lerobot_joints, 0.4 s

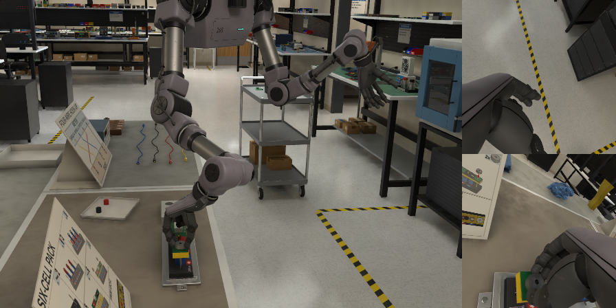R joints 13 25 60 11 -109 157, 308 -542 105, 0 0 -100, -99 -17 0, 20, tips 14 30 124, 22 64 125, 5 65 125, -12 43 56, -28 40 51. L joints 17 0 114 -20 -106 141, 526 349 388, 81 -4 -58, 45 -61 66, 96, tips 15 12 123, 26 -105 124, 5 -106 125, -16 -106 122, -40 -102 103. Torso joints 766. Base. Camera 1031 -1407 672, -53 80 -29, 83 56 2
{"right_j1.pos": 12.6, "right_j2.pos": 25.5, "right_j3.pos": 59.6, "right_j4.pos": 11.5, "right_j5.pos": -109.2, "right_j6.pos": 156.8, "right_grip.pos": 21, "right_thumb_x.pos": 13.7, "right_thumb_y.pos": 29.8, "right_thumb_z.pos": 124.2, "right_index_x.pos": 22.0, "right_index_y.pos": 64.2, "right_index_z.pos": 125.1, "right_middle_x.pos": 5.0, "right_middle_y.pos": 65.0, "right_middle_z.pos": 124.7, "right_ring_x.pos": -11.8, "right_ring_y.pos": 43.2, "right_ring_z.pos": 55.6, "right_little_x.pos": -27.7, "right_little_y.pos": 39.8, "right_little_z.pos": 51.1, "left_j1.pos": 17.2, "left_j2.pos": -0.1, "left_j3.pos": 113.8, "left_j4.pos": -20.4, "left_j5.pos": -106.2, "left_j6.pos": 141.4, "left_grip.pos": 100, "left_thumb_x.pos": 15.0, "left_thumb_y.pos": 12.0, "left_thumb_z.pos": 123.1, "left_index_x.pos": 25.9, "left_index_y.pos": -105.4, "left_index_z.pos": 124.4, "left_middle_x.pos": 5.0, "left_middle_y.pos": -106.2, "left_middle_z.pos": 125.3, "left_ring_x.pos": -16.1, "left_ring_y.pos": -106.4, "left_ring_z.pos": 121.7, "left_little_x.pos": -39.7, "left_little_y.pos": -102.1, "left_little_z.pos": 103.2, "t1.pos": 765.8, "forward.pos": 0.0, "left.pos": 0.0, "turn_left.pos": 0.0}

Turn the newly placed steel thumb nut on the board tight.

{"right_j1.pos": 10.8, "right_j2.pos": 24.8, "right_j3.pos": 62.3, "right_j4.pos": 8.1, "right_j5.pos": -108.8, "right_j6.pos": 152.0, "right_grip.pos": 22, "right_thumb_x.pos": 13.7, "right_thumb_y.pos": 28.7, "right_thumb_z.pos": 124.2, "right_index_x.pos": 22.0, "right_index_y.pos": 65.4, "right_index_z.pos": 125.0, "right_middle_x.pos": 5.0, "right_middle_y.pos": 66.0, "right_middle_z.pos": 124.7, "right_ring_x.pos": -11.6, "right_ring_y.pos": 43.2, "right_ring_z.pos": 55.6, "right_little_x.pos": -27.5, "right_little_y.pos": 39.9, "right_little_z.pos": 51.1, "left_j1.pos": 17.2, "left_j2.pos": -0.1, "left_j3.pos": 113.8, "left_j4.pos": -20.4, "left_j5.pos": -106.2, "left_j6.pos": 141.4, "left_grip.pos": 100, "left_thumb_x.pos": 15.0, "left_thumb_y.pos": 11.9, "left_thumb_z.pos": 123.1, "left_index_x.pos": 25.9, "left_index_y.pos": -105.4, "left_index_z.pos": 124.4, "left_middle_x.pos": 5.0, "left_middle_y.pos": -106.2, "left_middle_z.pos": 125.3, "left_ring_x.pos": -16.1, "left_ring_y.pos": -106.4, "left_ring_z.pos": 121.6, "left_little_x.pos": -39.7, "left_little_y.pos": -102.0, "left_little_z.pos": 103.2, "t1.pos": 765.8, "forward.pos": -0.1, "left.pos": 0.1, "turn_left.pos": 0.0}
